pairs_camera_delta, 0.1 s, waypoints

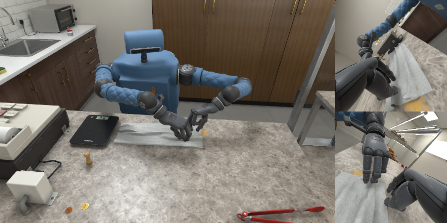R 66 108 914, 27 82 51, 85 4 -52, 14, tips 17 29 124, 25 59 125, 6 59 125, -13 41 66. L 122 74 972, -27 92 29, 95 20 23, 15, tips 17 -29 124, 25 -59 125, 6 -62 124, -13 -40 67. Camera 1552, 0 -83 -56

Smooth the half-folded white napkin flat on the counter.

R: position x=+15 y=+11 z=+7 rotation rx=-0.1 ry=-0.5 rz=-0.5 grip=-14 thumb thumb_x=+0 thumb_y=+8 thumb_z=+0 index index_x=-1 index_y=-8 index_z=+0 middle middle_x=+0 middle_y=-7 middle_z=+0 ring ring_x=+0 ring_y=+0 ring_z=+0 | L: position x=-5 y=+9 z=+5 rotation rx=-0.1 ry=+0.2 rz=+0.2 grip=-12 thumb thumb_x=+0 thumb_y=-6 thumb_z=+0 index index_x=-1 index_y=+8 index_z=+0 middle middle_x=+0 middle_y=+6 middle_z=+0 ring ring_x=+0 ring_y=+0 ring_z=+0
